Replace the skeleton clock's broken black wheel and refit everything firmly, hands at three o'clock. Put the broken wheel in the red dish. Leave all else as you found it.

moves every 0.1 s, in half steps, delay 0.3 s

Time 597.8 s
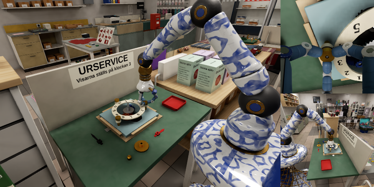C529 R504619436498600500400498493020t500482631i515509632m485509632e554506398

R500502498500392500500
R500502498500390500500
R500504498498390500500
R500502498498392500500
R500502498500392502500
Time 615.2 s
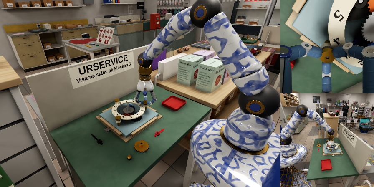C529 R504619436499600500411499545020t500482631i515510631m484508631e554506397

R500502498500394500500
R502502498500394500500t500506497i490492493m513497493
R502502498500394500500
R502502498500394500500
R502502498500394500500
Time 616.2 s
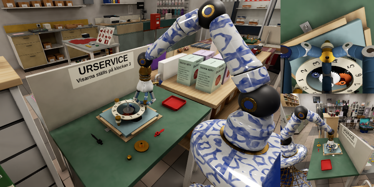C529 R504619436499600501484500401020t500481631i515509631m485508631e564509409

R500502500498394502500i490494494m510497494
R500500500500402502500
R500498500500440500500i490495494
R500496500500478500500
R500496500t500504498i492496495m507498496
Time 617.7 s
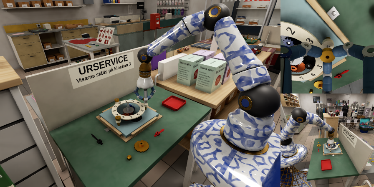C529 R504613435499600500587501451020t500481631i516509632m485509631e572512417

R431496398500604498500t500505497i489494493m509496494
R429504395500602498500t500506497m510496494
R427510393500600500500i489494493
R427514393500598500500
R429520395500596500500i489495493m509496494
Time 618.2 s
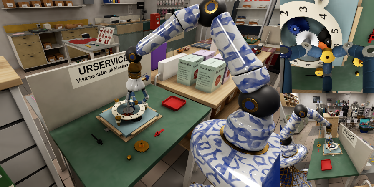C529 R492608418499600500532500405020t500482631i516509632m485509631e561506405

R431524396500594500500
R431528396500594500500
R431534396500596500500
R431540398500598500500t500505497i490495494m508496495
R434546404500598502500
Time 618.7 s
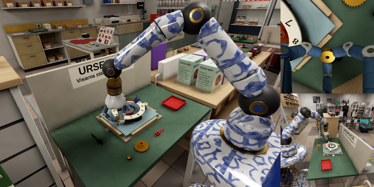C529 R471613387500600500438500421020t500482631i516509631m485509631e543510388

R442554413500598502500
R451558426500592502500
R469552454500568502500
R487542482500542502500
R498532498498520502500
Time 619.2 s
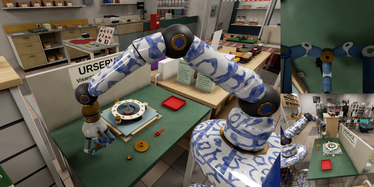C529 R454625361500600499400500500020t500482631i516509631m485508631e526524369

R500522500
R500510500t500502499i494497497m505498497
hold
R500502502500500500500t500504498i492496495m507498496
Rt500505497i490495494m509497495
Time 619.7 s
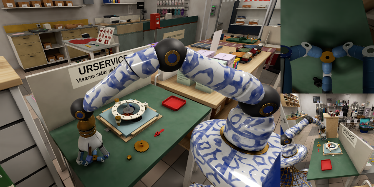C529 R451634357499600499404500527020t500482631i516509631m485508631e520532363

Rt500504498i492496495m508497496
R502500500t500501500i497498499m503499499
Rt500499500i501500500m499500500
R500500500t500498500i501501500m499501500
Rt500498500i501501500m498501500
Rt500497500i502501500m498501500
Rt500494500i505503500m494504500
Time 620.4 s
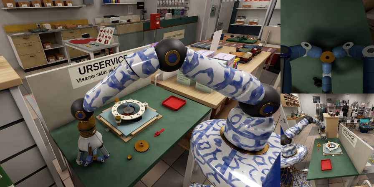C529 R451634357499600499404500527022t500481631i517510632m484508631e520532363

Rt500493501i507504500m493505501
R500494500
R500478500t500497501i503502501
R501458504500506500500t500499501
R504440526500528500500
R507430553500552500500
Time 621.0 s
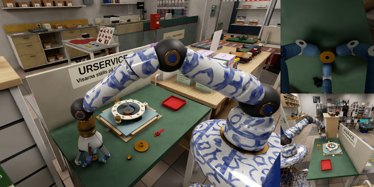C529 R451634357499600499404500527038t500473632i523514632m477513632e520532363

R512434585500568500500
R515446607500574500500
R518460619500574498500
R519470623500572498500
R519476623500570500500
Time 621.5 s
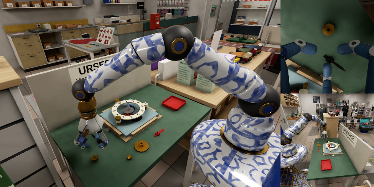C529 R452619367499600499418499557040t500472633i524515633m476514632e526523366

R519482625502570500500
R519486625502570500500
R519492625500570500500
R519494625500572500500
R519500625500574500500
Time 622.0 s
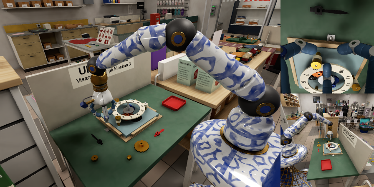C529 R457611400499600499472501596040t500472633i524515633m476514632e529521377

R518508619502576500500
R517516607502576500500
R510524573502560500500
R505530538500540500500
R502530512500520500500
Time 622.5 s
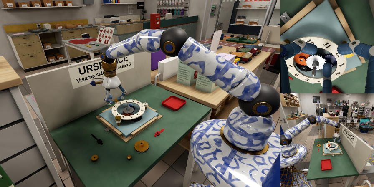C529 R462610433499600499540501592040t500472633i524515633m476514632e528529391

R503526504
R500516500
hold
hold
hold
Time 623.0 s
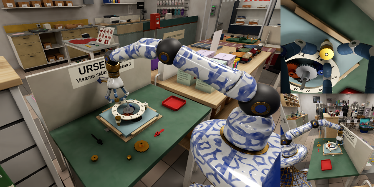C529 R463618444500600499568501573040t500472633i524515633m476514632e526538397

R502498500502502502500t500506500i496497500m504498500
R500500498502508502500
R500500498500508502500i496497500m504498500
R498500498500504500500t500503500i496497500m504498500
Rt500502500i496497500m504498500
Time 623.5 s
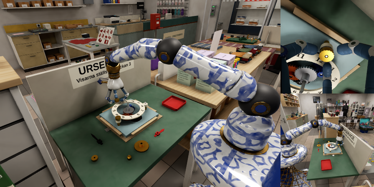C529 R463618444499600500568501573038t500473633i524514633m476513632e526537396

Rt500503500i495498500m504498500
Rt500503500i495498500m504498500
Rt500504500i499500500m504498500
Rt500499500i499499499m501500500
Rt500505496i490495493m508495494
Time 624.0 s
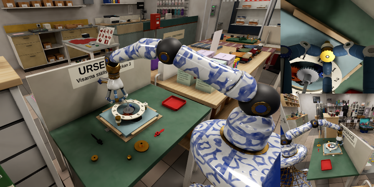C529 R463618444499600500571501570024t500480633i517510633m483510632e526537396

Rt500510493i484491488m514491489
Rt500511493i484491488m514491489
R500498500500488500500i485492489m514492490
R500498500500466500500
R502498500500438500500t500509494
R502498500500412500500i486490489
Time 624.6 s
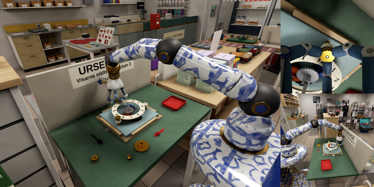C529 R463619444499600500570501571020t500482632i515509632m485509632e526537396

R500498500500396500500t500510494i485490489m516493489
R500498500500390500500t500512493i483489487m518492487
R500498500500390500500t500513491i481488484m520491484
R502500500500392500500t500514490i480487483m521491483
R502500500500392500500
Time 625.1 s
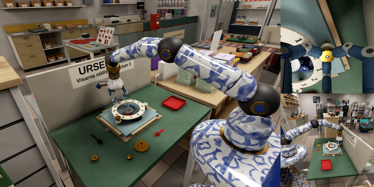C529 R463619444499600500505500600020t500482632i515509632m484508632e528537398

R502500500500390500500
R502500500500390500500
R502500500500392500500
R502500500500392500500
R502500500500390498500
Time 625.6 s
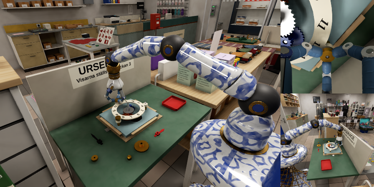C529 R463619444498600500424499565020t500482632i515510632m484508632e530536402

R502500500502390498500
R502500500500392500500
R502500500500392500500
R502502500500390500500
R502502500502390500500
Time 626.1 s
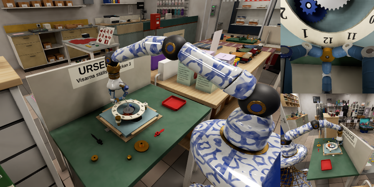C529 R463618444499600500405499470020t500482632i515510632m484508632e532537406

R502502500500392500500t500513491i481486484m522492483
R502502500500392500500
R502502500500390500500
R502502500502390500500
R502502500502390500500
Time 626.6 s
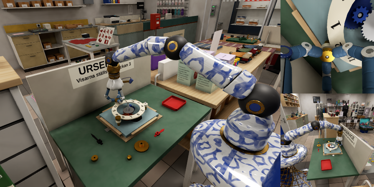C529 R463618443498600500485499401020t500482632i515509632m484508632e535538410

R502502500500392500500
R502502500500392500500
R502502502500416500500
R502502502500458500500
hold
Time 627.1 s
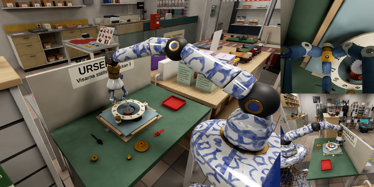C529 R463618443499600500576501435020t500482632i515509632m484508632e537540413

hold
hold
R500500500500500500500i481486484m523493483
hold
hold
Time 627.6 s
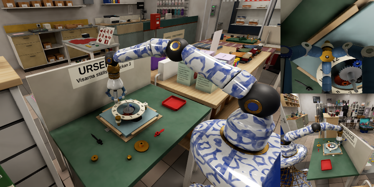C529 R463618443499600500592501460020t500482632i515509632m484508632e538541415

hold
R502500502500506500500t500509495i488491491m514495491
R502502502498512500500t500501499i497498499m503499499
R502502502498514500500t500499500i500501500m499500500
R500502502500518500500t500498500i501501500m499501500
R500502500500532500500t500498500i502502500m498501500
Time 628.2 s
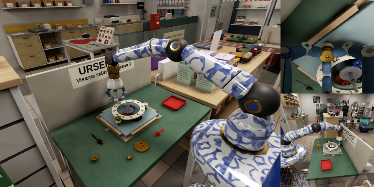C529 R463618443499600500591501459020t500482632i515509632m484508632e538541416

R500500500500550500500t500498500i502502500m498501500
R500500500500578500500t500494500i507504500m494504500
R500498500500602500500m493504500
R500498500500614500500m496503500
R500498498500616500500
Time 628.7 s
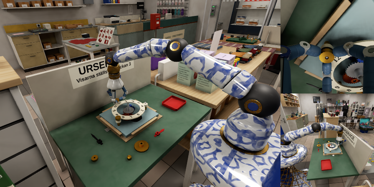C529 R463618444499600499577500436025t500479632i517510632m482510632e537541415

R500498500498616500500
R500498500498616500500
R500500500500616498500
R500500500500614498500
R500498500500616498500
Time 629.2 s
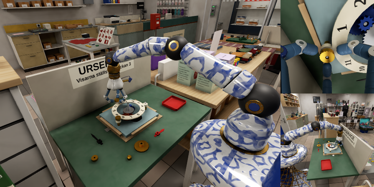C529 R463618444498600500497500400038t500473632i523514632m476513632e536538412

R500498500500616500500
R500498500500614500500
R500498500498614500500
R500500500498616500500
R500500500500616500500
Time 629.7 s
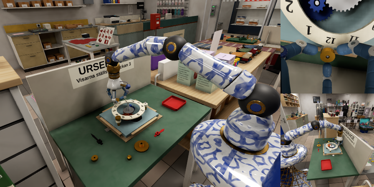C529 R463618444499600500406499465038t500473632i523514632m477513632e533537407

R500498500500614500500
R500498500500614500500
R500500500500616500500
R500500498500616500500
R502500500500614500500
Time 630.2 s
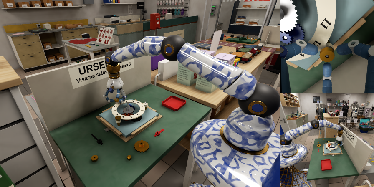C529 R463618444498600499425499566038t500473632i523514632m477513632e531536403

R500498500498614500500
R500498500498616500500
R500500500500608500500
R500500500500568500500
hold
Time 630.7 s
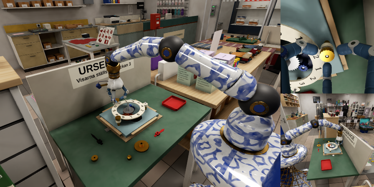C529 R463618444498600499522501598038t500473632i523514632m477513632e528537399

hold
hold
R500500500500500500500t500504500i498499500m502499500
R502502500502506498500t500506500i496498500m504498500
R504502499502510498500
R502502498i496497500m504498500
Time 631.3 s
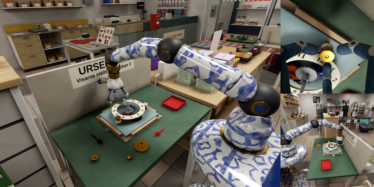C529 R463618444498600499567502574038t500473632i523514632m477513632e527537398

Rt500502500i496497500m504498500
Ri496498500m504498500
R500498500500492500500t500500501i499500500m501500500
R500498500500456500500t500502498i494497496m505497497
R500500500500418500500t500506496i490494493m509495494
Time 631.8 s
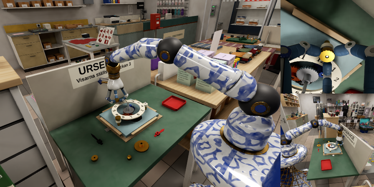C529 R463619444499600500571501571026t500479632i518511632m481511632e527537397

R502500500500400500500t500505496i492495494m507496495
R502500500500396500500t500505497i492494495m508496495
R502498500500394500500t500506497i490494494m509495494
R502498500500394498500t500507496i489493492m511494493
R502500500500396498500t500509495i487492491m512494492
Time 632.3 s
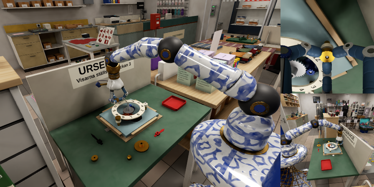C529 R463619444499600500528500596020t500481631i516510631m485508631e528537399

R502500500498396500500i486491490m513493491
R502500500498394500500i487491490
R502500500500394500500t500508495m512494491
R502500500500396500500i488492491m512494492
R502500500500396498500t500507496i488492492
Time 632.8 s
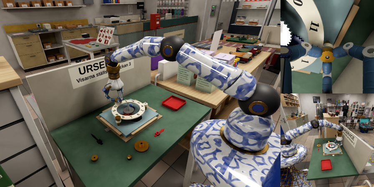C529 R463619444499600500436499577020t500482631i516510631m485509631e530536403

R502500500500396498500m511494493
R502500500498394500500
R502500500498394500500
R502502500500396500500
R502502500500396500500t500506496i489493492m511495493
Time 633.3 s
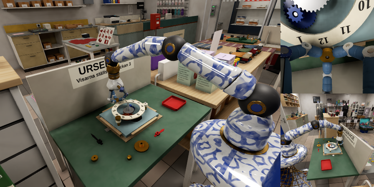C529 R463618444499600500401499490020t500482631i516510631m485509631e532537406

R502502500500396500500i490493493
R502502500500394500500
R502502500500394500500
R502502502500394500500
R502502502500396500500
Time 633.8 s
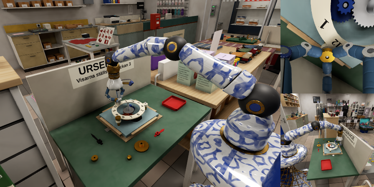C529 R463618443499600499444499417020t500481631i515510631m485509631e534538410

R500500502500396500500
R500500502500396500500
R500502500500394500500
R500502500500402500500
R500502502500438500500
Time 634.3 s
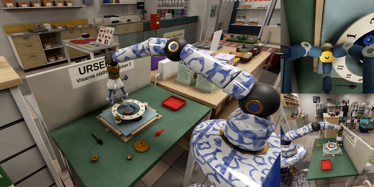C529 R463618443499600499538500407020t500481631i515509631m485509631e536540413

Rt500507496i489493492
hold
hold
R500502500498506502500t500504498i494496496m506497496e507504509
R500502500498512502500t500499500i499500500m501500500
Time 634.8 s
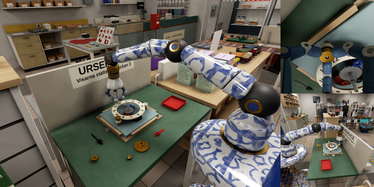C529 R463618443500600500592500460020t500481631i515509631m485509631e537542415

R500502502498514502500i501501500m499500500
R500500500500518500500t500498500m499501500
R500500500500532500500t500498500i502501500m498501500
R500500500500552500500t500497500i502502500m498501500
R500500500500580500500t500495501i506504501m494503501
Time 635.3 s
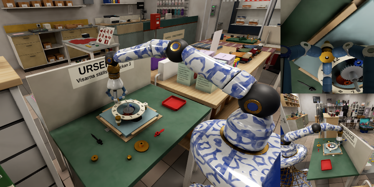C529 R463618444499600499589501455021t500480631i516509631m484509631e538542416

R500498500500602498500t500495501m493503501
R500498500500612498500i504502501m495502501
R500498500500616500500m498501501
R500500500500616500500
R500498500498616498500
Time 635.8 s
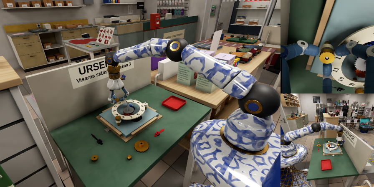C529 R463618444499600499548500413034t500475632i521513632m478512632e537541414

R500498498498616500500
R500498500500616500500
R500498500500614498500
R500500500500614498500
R500500500500616498500
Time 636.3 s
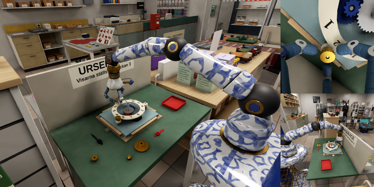C529 R463618444498600499446498416038t500473632i523513632m476513633e535538411

R500498500500616500500
R500498500500614500500
R502498500498614500500
R500500500498616500500
R500500500500616500500
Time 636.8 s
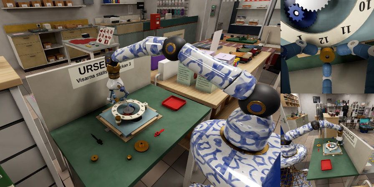C529 R463618444499600499400499497038t500473632i523513632m476513633e533537407

R500500500500614498500
R500498500500614498500
R500500500500616500500
R500498500500616500500
R500498500500614500500
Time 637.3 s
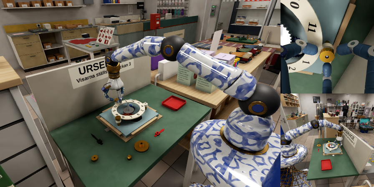C529 R463618444499600499459500591038t500473632i523513632m476513633e530537403

R500500500500606500500
R500500500500568500500
R500500500500526500500
hold
hold
